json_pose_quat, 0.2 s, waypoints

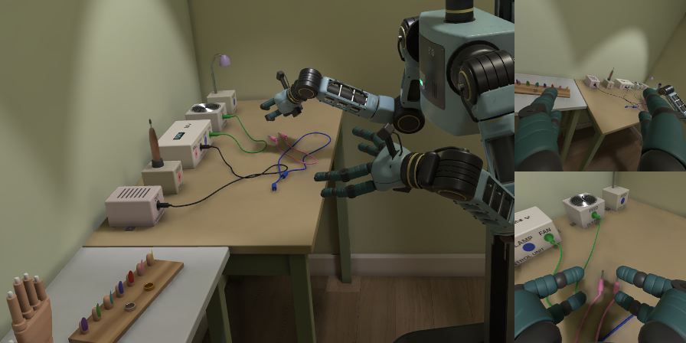R 459 -527 898, 45 -69 -56, -84 -54 0, 35, tips 19 -26 110, 19 26 110, -19 26 110, -19 -26 110. L 385 366 1071, 71 -70 -7, -65 -69 32, 112, tips 19 66 131, 19 -66 131, -19 -66 131, -19 66 131. Base. Camera 553 1484 1528, -1 -93 -38, -99 5 -11
{"right": {"position": [0.459, -0.527, 0.898], "rotation": [0.223, 0.775, -0.424, 0.412], "gripper": 0.035, "thumb": [0.019, -0.026, 0.110], "index": [0.019, 0.026, 0.110], "middle": [-0.019, 0.026, 0.110], "ring": [-0.019, -0.026, 0.110]}, "left": {"position": [0.385, 0.366, 1.071], "rotation": [0.358, 0.713, -0.164, 0.580], "gripper": 0.112, "thumb": [0.019, 0.066, 0.131], "index": [0.019, -0.066, 0.131], "middle": [-0.019, -0.066, 0.131], "ring": [-0.019, 0.066, 0.131]}, "base": [0.000, 0.000, 0.000]}

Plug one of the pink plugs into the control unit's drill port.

{"right": {"position": [0.446, -0.555, 0.885], "rotation": [0.265, 0.733, -0.482, 0.400], "thumb": [0.019, -0.025, 0.110], "middle": [-0.019, 0.026, 0.109]}, "left": {"rotation": [0.357, 0.713, -0.165, 0.580]}}
